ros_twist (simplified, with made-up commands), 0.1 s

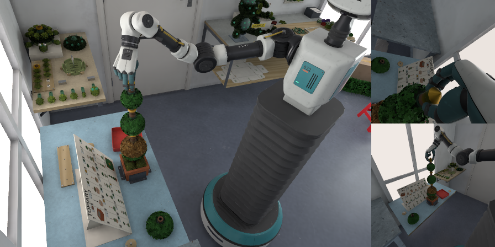R 590 -440 566, 0 0 -100, 76 64 0, 18, tips 16 30 124, 24 63 125, 6 63 125, -10 43 56, -22 42 51. Base. Camera 1036 241 1197, -53 -46 -71, -73 68 11

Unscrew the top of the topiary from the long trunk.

twist: {linear: {x: -0.001, y: 0.003, z: 0.000}, angular: {x: 0.01, y: 0.00, z: -0.34}}
gripper: {position: 0.005}
thumb: {thumb_x: 0.009, thumb_y: -0.076, thumb_z: 0.020}
index: {index_x: 0.005, index_y: 0.035, index_z: 0.010}
middle: {middle_x: 0.000, middle_y: 0.040, middle_z: 0.015}
ring: {ring_x: 0.000, ring_y: 0.000, ring_z: 0.000}
little: {little_x: 0.000, little_y: 0.000, little_z: 0.000}
cmd_vel: {linear: {x: 0.000, y: 0.000}, angular: {z: 0.00}}
